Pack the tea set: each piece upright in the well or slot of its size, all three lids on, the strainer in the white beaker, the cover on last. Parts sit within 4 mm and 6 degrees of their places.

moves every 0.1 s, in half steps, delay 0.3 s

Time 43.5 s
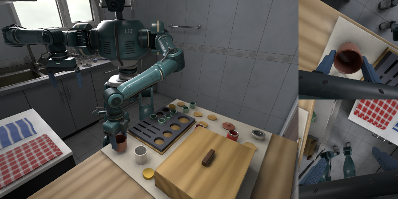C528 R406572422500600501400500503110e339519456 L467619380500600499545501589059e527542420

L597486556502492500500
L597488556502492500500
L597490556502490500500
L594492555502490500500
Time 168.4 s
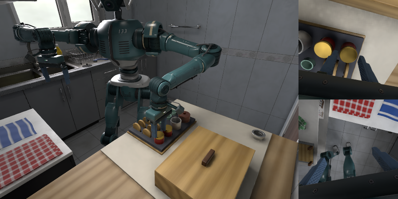C528 R387572436500600501404500526110e329519485 L507612385500600500433500426049e566541430

hold
hold
hold
hold
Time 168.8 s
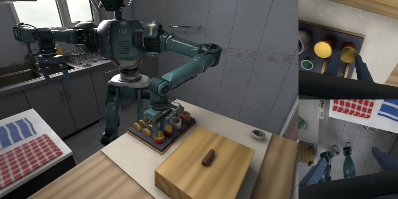C528 R387572436500600501404500526110e329519485 L507612385500600500433500426026e566541430

L500502500
L500506500
L500510500
L500514500
L500518500
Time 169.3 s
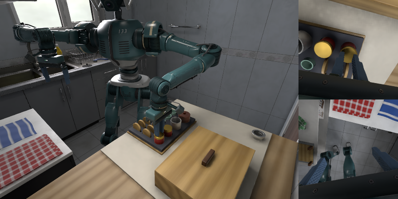C528 R387572436500600501404500526110e329519485 L507613385500600500433500426020e566541430

L500526500
L500530500
L500532500
L500528500
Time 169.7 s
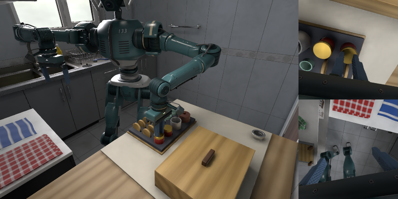C528 R387572437500600500404500526110e329519485 L507613385500600499433500426020e566542430

L500516500
L500506500
L500498500
L500494500
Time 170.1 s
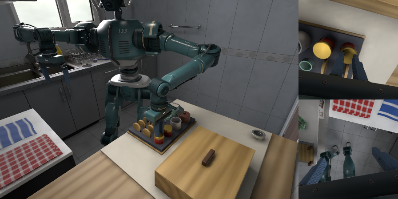C528 R387572437500600501404500526110e329519485 L507613385500600500433500426020e566542430

L500494500
L500496500
hold
hold
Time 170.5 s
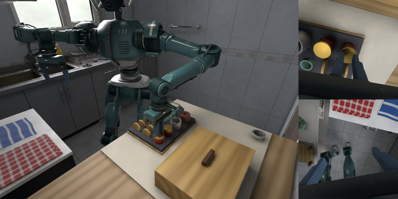C528 R387572436500600501404500526110e329519485 L507613385500600500433500426020e566542430

L516480501500494500500
L537464503500486500503
L568464505500474500500
L593476508500462500508
L607488507500458500500
